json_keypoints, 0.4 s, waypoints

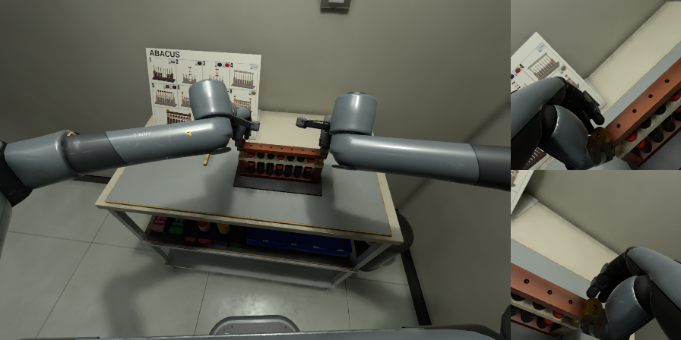R 555 -205 179, 0 0 -100, 95 -32 0, 24, tips 16 26 123, 25 64 125, 6 70 125, -13 41 59. L 589 26 181, 0 0 -100, -95 31 0, 25, tips 21 -26 124, 26 -69 125, 6 -66 124, -13 -42 58. Camera 126 -1 633, 61 -2 -79, -3 -100 0
{"right": {"points": [554.2, -204.5, 298.9, 533.5, -198.0, 178.8, 575.6, -212.1, 179.0], "thumb": [16.5, 26.0, 123.0], "index": [25.1, 64.0, 124.5], "middle": [5.6, 69.7, 124.9], "ring": [-13.3, 40.8, 59.3]}, "left": {"points": [588.2, 26.7, 301.2, 567.1, 33.1, 181.1, 610.2, 19.3, 181.3], "thumb": [21.5, -26.1, 123.7], "index": [25.5, -69.5, 125.4], "middle": [5.6, -66.3, 124.3], "ring": [-13.4, -41.8, 57.6]}}

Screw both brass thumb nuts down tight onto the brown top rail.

{"right": {"points": [552.4, -205.0, 298.0, 528.4, -207.0, 177.8, 578.1, -202.9, 178.2], "thumb": [16.4, 23.1, 124.0], "index": [25.5, 69.7, 124.8], "middle": [5.6, 69.6, 124.4], "ring": [-13.2, 40.4, 66.1]}, "left": {"points": [587.0, 24.9, 299.0, 562.6, 22.4, 178.7, 613.6, 27.1, 179.2], "thumb": [18.2, -22.9, 123.6], "index": [25.4, -70.5, 124.8], "middle": [5.6, -71.1, 124.3], "ring": [-13.3, -39.8, 65.3]}}
